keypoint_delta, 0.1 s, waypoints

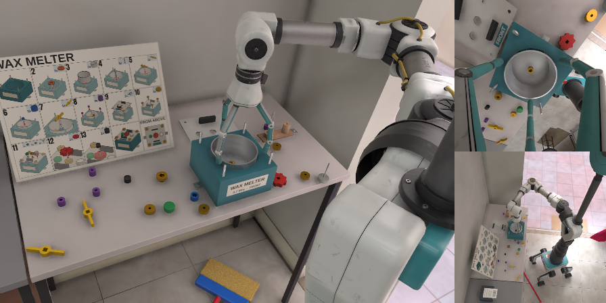R 104 642 798, 0 100 0, 44 0 -90, 136, tips 0 -73 199, 66 38 199, -63 37 200. Base. Camera 753, 8 64 77, 99 -13 0

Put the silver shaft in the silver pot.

R508474512505500494497499506t500506500i496498500m504497500 B500500500
